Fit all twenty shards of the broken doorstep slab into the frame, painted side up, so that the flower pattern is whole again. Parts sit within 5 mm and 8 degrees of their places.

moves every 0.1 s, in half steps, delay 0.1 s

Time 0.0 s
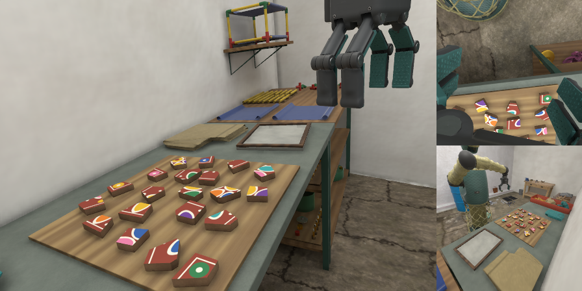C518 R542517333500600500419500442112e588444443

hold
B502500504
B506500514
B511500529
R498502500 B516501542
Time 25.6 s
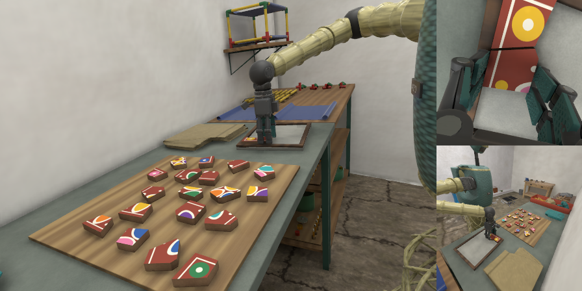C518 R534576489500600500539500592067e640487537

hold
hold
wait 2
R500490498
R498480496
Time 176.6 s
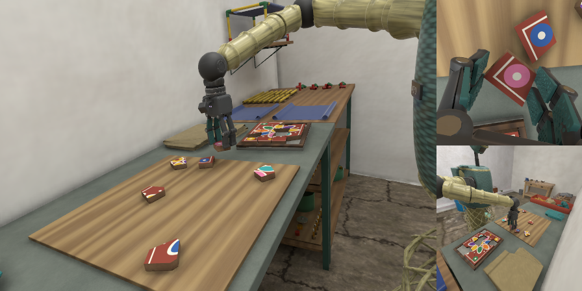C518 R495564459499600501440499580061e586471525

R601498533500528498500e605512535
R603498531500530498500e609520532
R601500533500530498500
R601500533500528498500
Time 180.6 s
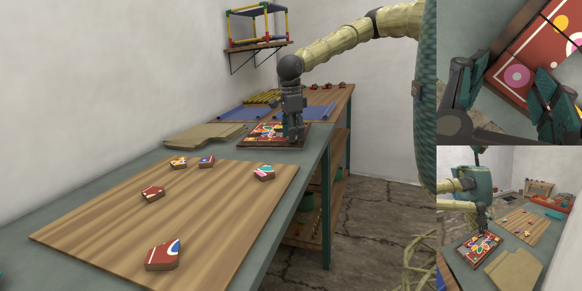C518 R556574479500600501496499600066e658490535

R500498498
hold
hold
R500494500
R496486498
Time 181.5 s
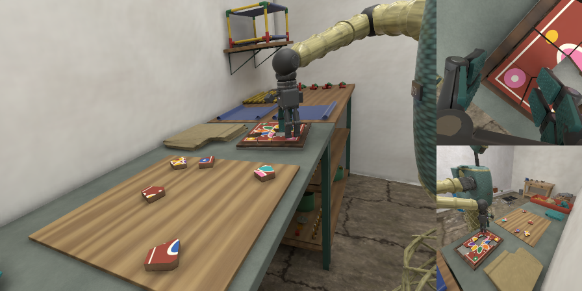C518 R550568477499600501495499600069e654487535

R410494472500496500500
R403498468500494500500
R399498465500494500500
R397498465500494500500e381476485
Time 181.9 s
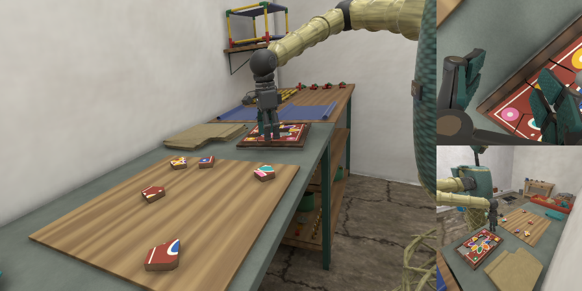C518 R527567470500600501491499600069e622476535

R397500467500494502500
R399502469500494502500
R399502469500494502500
R399504467500494502500
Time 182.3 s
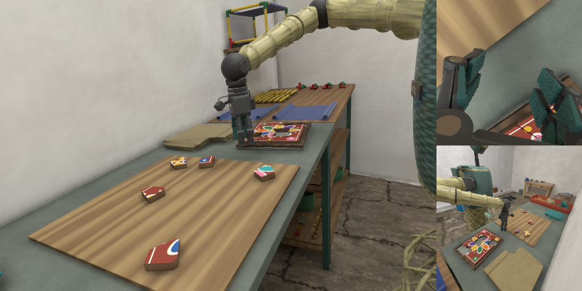C518 R508567464500600501487499599069e603473531

R405508470500494502500
R414512473500496502500e421508470
R430516479500496502500
R445514484
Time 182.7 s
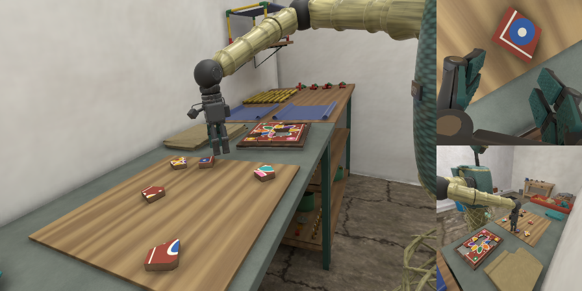C518 R486570457500600500482500598069e579473522

R465510490
R479506494500498502500
hold
R498500500
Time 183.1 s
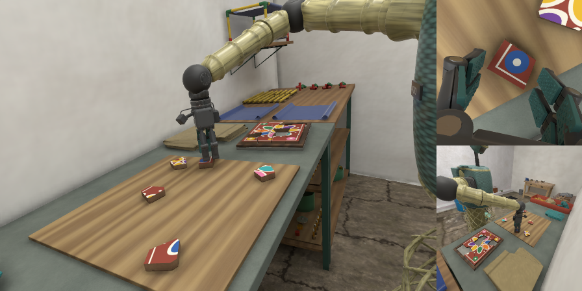C518 R480571455500600500481500598069e574474520

hold
hold
R500504500
R500510500
R502516498
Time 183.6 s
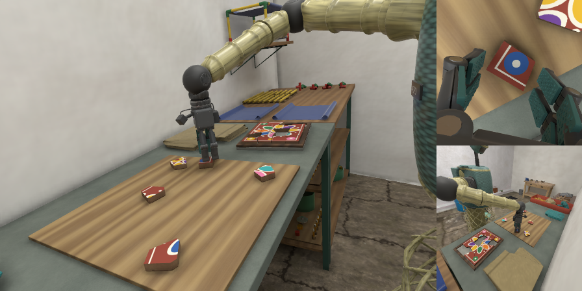C518 R480572455499600500481500598069e574474520

R502520498
R502518500
R500512500
hold
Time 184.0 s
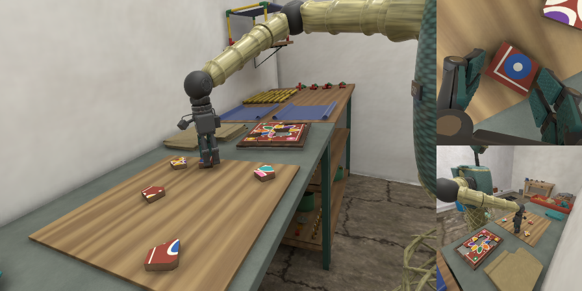C518 R481576455500600500481500598069e573476519

hold
R500498500500500500476
hold
hold
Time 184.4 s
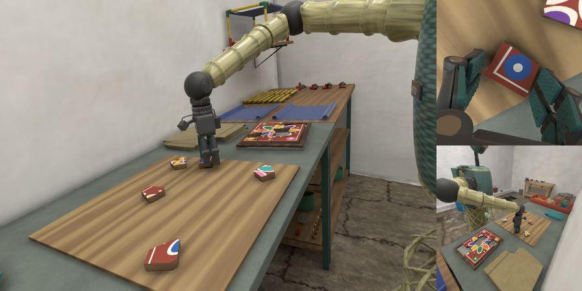C518 R481576455500600500481500598057e573476519

hold
hold
hold
R498490498
R500478500
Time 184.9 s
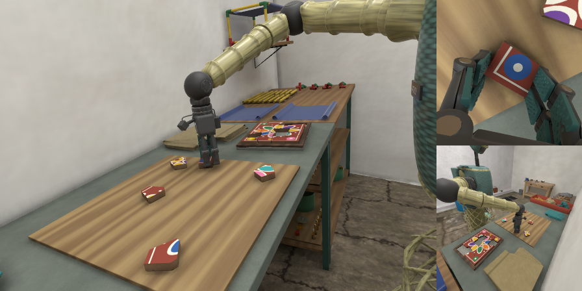C518 R481576455500600500481500598057e573476519

R508462505500498500500
R519452514500494500500
R537458528500486500500
R554470542500480500500e569498531
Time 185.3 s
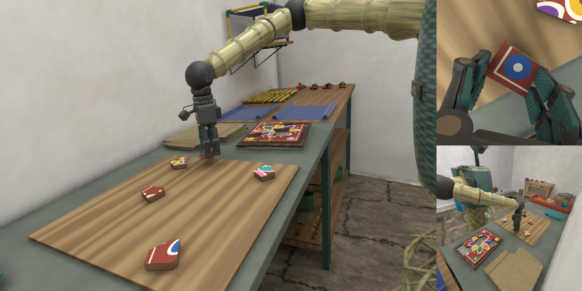C518 R485567459499600500476499597057e580472522

R569486553500476498500e583510537
R578496562500470498500
R582500565500468500500
R584498565500470500500
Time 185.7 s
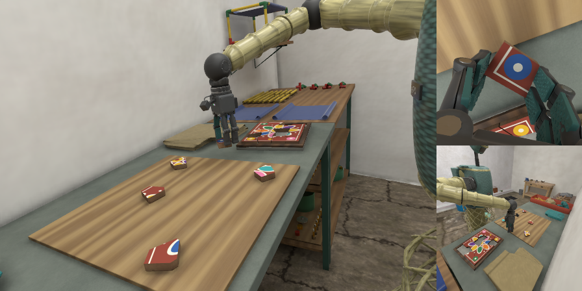C518 R499565470499600500458499591057e595473529

R586498565500470498500
R584500565502468498500
R583500567502468498500
R583498567500470498500e615534512
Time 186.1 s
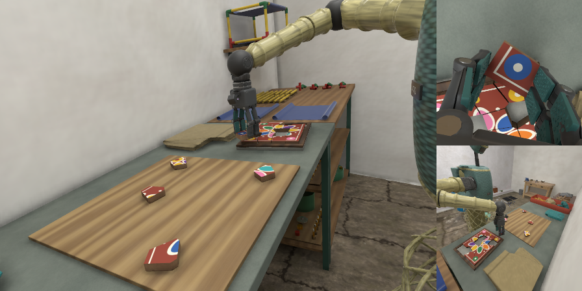C518 R517565485499600501437499578057e620477535

R584498565500470498500
R583500567502468498500
R584500565502468498500
R584498565500468498500
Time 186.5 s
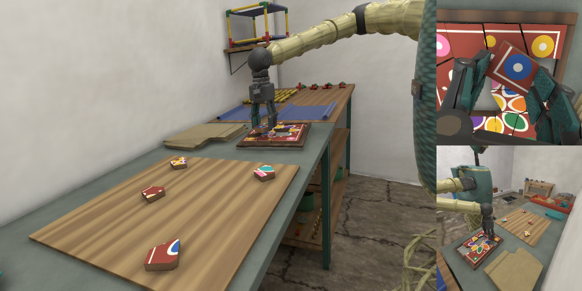C518 R539565502499600501419499558057e652486536

R583498567500470498500
R583498567500470498500
R581502567502470498500
R581504567502470498500
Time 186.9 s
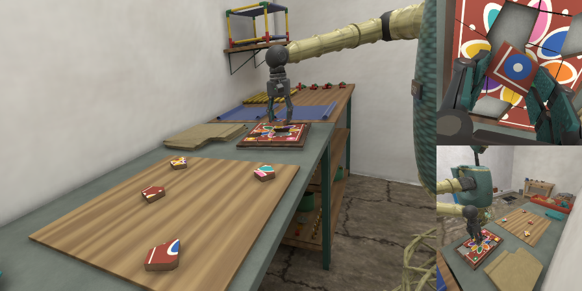C518 R557565517499600500407499537057e677497530

R578508562502470498500
R571512556500474500500
R555514546500480500500
R542514537502484498500
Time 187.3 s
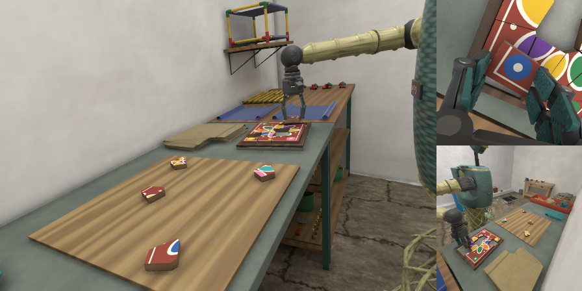C518 R571568528498600500402499520057e691505524

R530508523502488498500
R517504514502492498500
R508500505
R500498500500500500500
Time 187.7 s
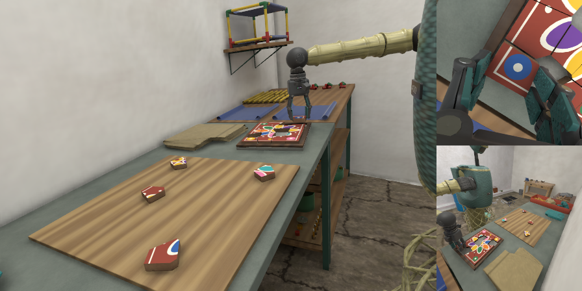C518 R577570533499600501401499512057e697509521

hold
hold
hold
hold
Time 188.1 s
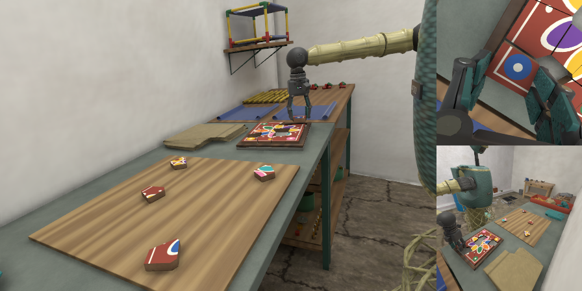C518 R577570533499600501401499512057e697509521

hold
hold
hold
hold
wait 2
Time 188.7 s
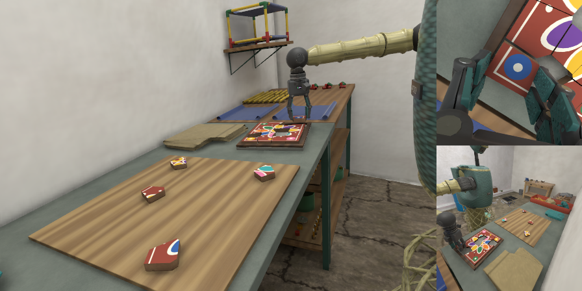C518 R577570533499600501401499512057e697509521

R500498498
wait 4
R498502500
R498504500
R500506500
R500508498
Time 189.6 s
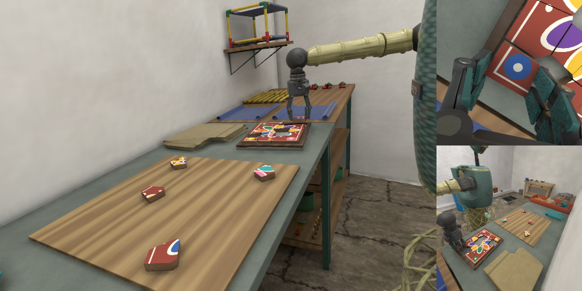C518 R577570533499600501401499512057e697509521

R500510498
R500510498
R500510498
R500508498
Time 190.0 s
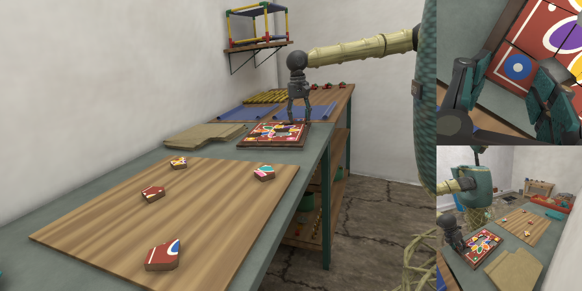C518 R577573533499600501401499512057e697509521

R500508498
R500508500
R500506500
R500504498
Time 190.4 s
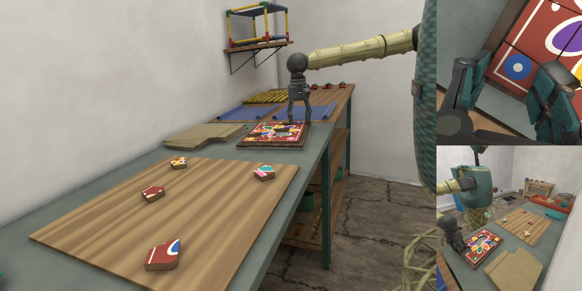C518 R577575533499600501401499512057e697509521

hold
hold
R498498498500500500510
R498498498500500500505
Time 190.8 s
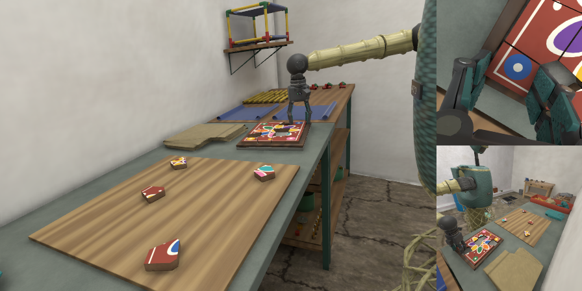C518 R577576533499600501401499512059e697508521

hold
R500500500
hold
hold
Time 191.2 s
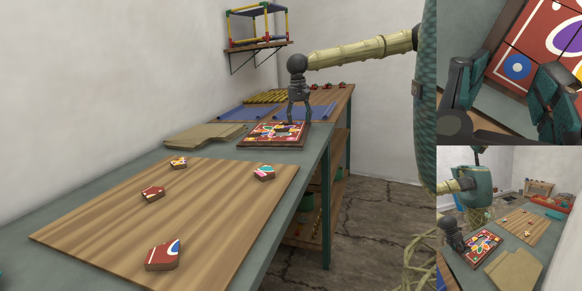C518 R577576533499600501401499512062e697508521

hold
R500490498
R498482496
R492470485500502500500
R481460470500504500505
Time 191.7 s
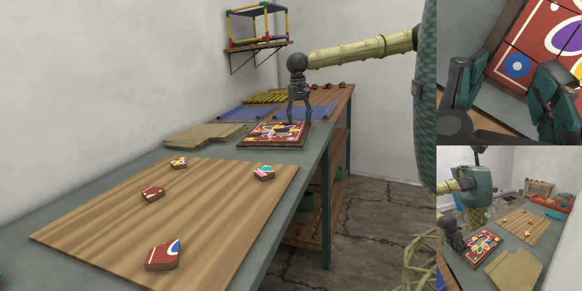C518 R577574533499600501401499512062e697509521

R469464450500508500500
R459478433500510500500
R450490420500512500500
R445496410500512500500
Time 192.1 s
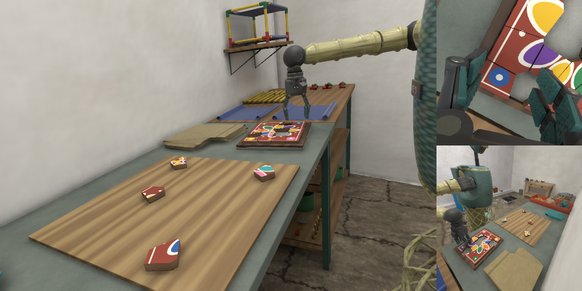C518 R569567520499600501402499519067e688503526

R443498408500512500500
R445500410498514500500
R445500410498514500500
R443498408498514500500e403460526
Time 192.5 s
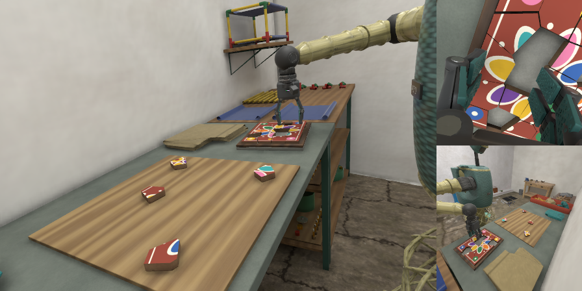C518 R559567503500600502404499527067e675496531

R441498407498514502500
R443500408498514502500
R445498410500514502500
R443500410500512500500
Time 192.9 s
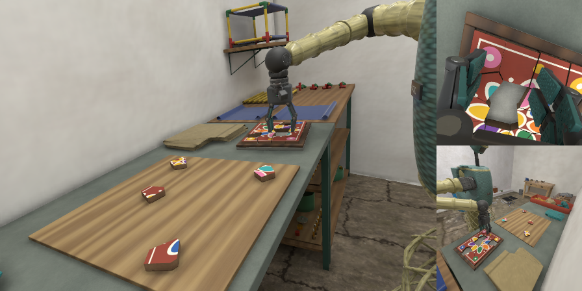C518 R545567480500600501408499539067e645484536

R443500410498512500500
R443498410498514502500
R443498408498514502500e379476485
R443500408498514502500e380482479
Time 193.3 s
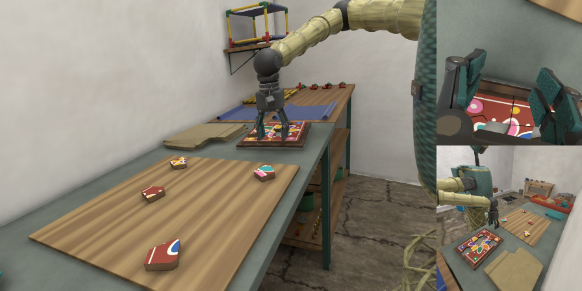C518 R532567461500600501412499548067e617476534

R441500409498514502500e377480469
R441498409498514500500e379480465
R443498410500514500500e382486459
R443500410500512502500
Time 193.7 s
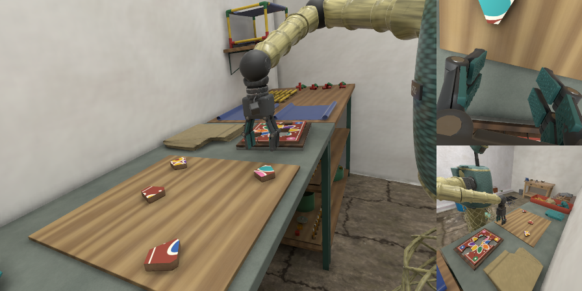C518 R521567443500600501417500556067e596473529

R443500410498512502500
R443500410498514502500
R441498409500514502500e400498441
R443498408500514502500
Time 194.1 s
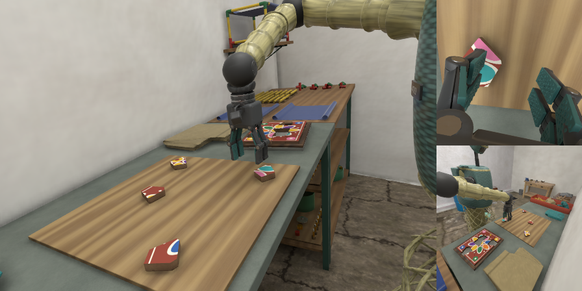C518 R509567423500600501424499564067e571470517

R443500410498514502500
R443500410498512502500
R443500410498512500500e419504429
R443498410500514500500e423508428
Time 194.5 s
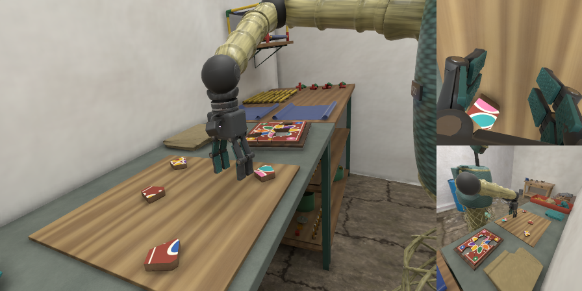C518 R495567400500600500431500573067e546470498

R443500412500514502500
R445500410500514502500
R445498410500514502500
R443500410498512502500
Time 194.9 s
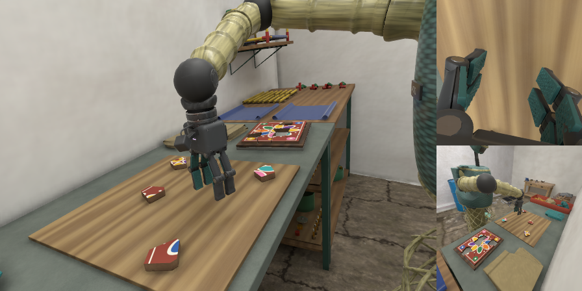C518 R484567383500600501439500579067e534470484

R443502412498512502500e446516420
R445504412500514502500e450520420
R448510416500512502500e454520419
R452514425500512502500e462516424
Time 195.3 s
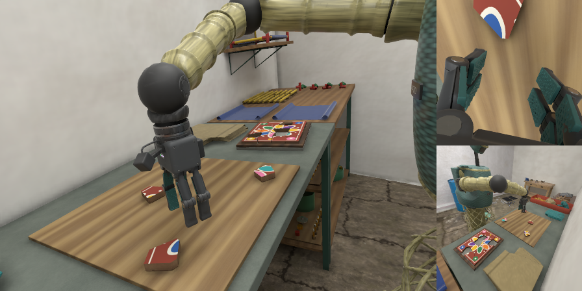C518 R472567363500600500447500585067e521473466

R460514439500510502500
R471514455500506502500
R479510470498504502500
R488506483
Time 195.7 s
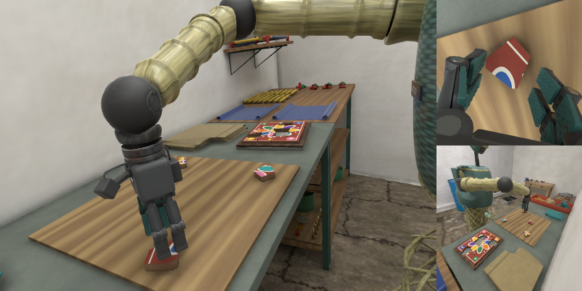C518 R463570348500600501454500589067e514477451

R495502493
hold
hold
hold
hold
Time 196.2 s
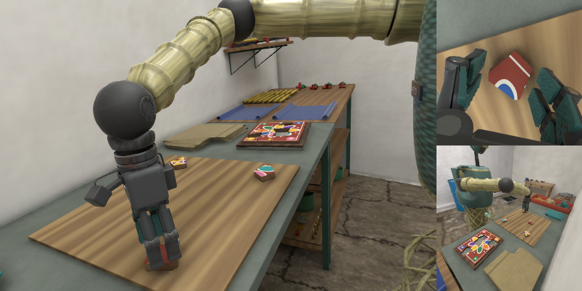C518 R461571346500600500454500589067e513478449

hold
hold
R500500502
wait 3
R502504498500502500500
R502508498
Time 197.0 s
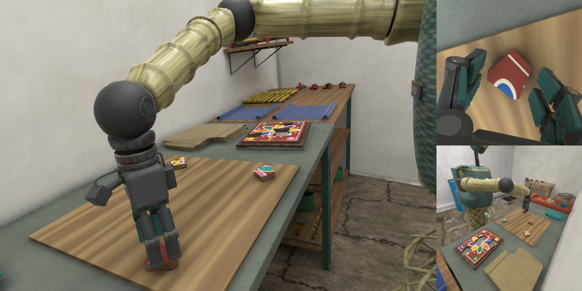C518 R461571346500600500455500589067e513478449

R502512500
R500516500
R500514500
R500510500
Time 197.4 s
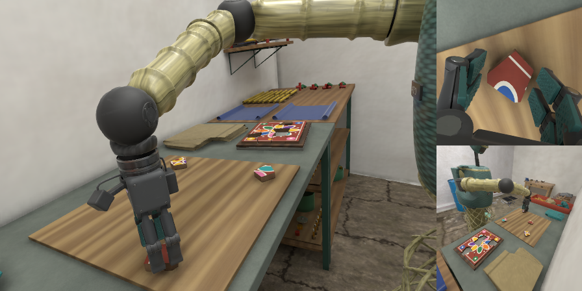C518 R461574346500600500455500589067e513479448

hold
hold
hold
R500500500500500500477
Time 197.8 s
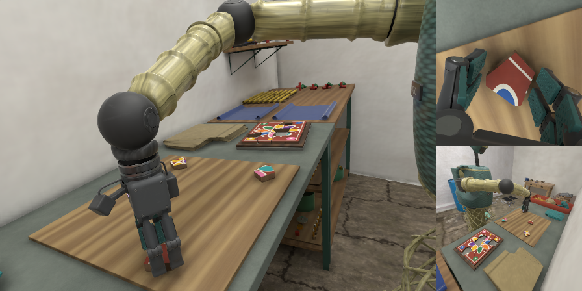C518 R461575346500600500455500589067e513480448

hold
hold
hold
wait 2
R500490498
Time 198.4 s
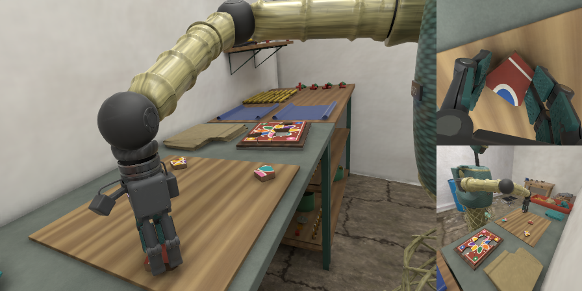C518 R461575346500600500455500589055e513480448

R500478500
R505462511
R510452521500502500500
R516456542
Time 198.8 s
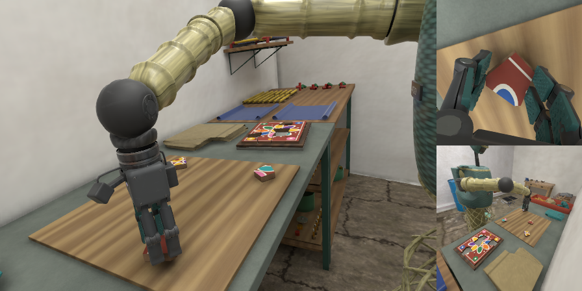C518 R462568348499600499456500590055e514475451

R524472563500504498500
R532488580500506498500
R537494592500506500500
R538498599500506500500e549494588
